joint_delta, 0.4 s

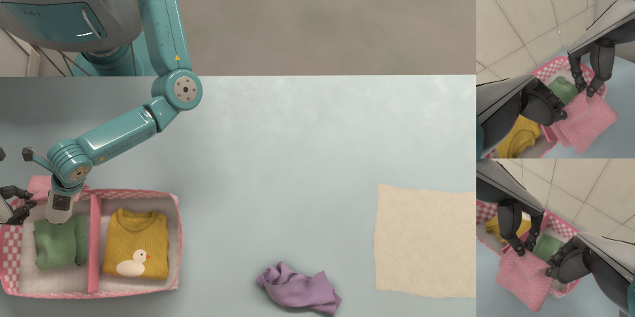R joints 80 24 -64 86 61 -75 54, 591 -46 914, -23 30 -92, 97 15 -20, 4, tips 16 35 125, 22 51 126, 4 57 122. L joints 74 18 -55 84 53 -81 52, 592 27 914, -23 -30 -93, -97 14 20, 4, tips 17 -32 125, 21 -50 126, 5 -53 123. Torso joints 242. Base. Camera 756 450 2042, -23 0 -97, 0 100 0

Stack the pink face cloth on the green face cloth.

R502464500402502533441496t503532485i496476488m500498499 L512468500396503541442496t502466486i497523488m500507497 B500500500
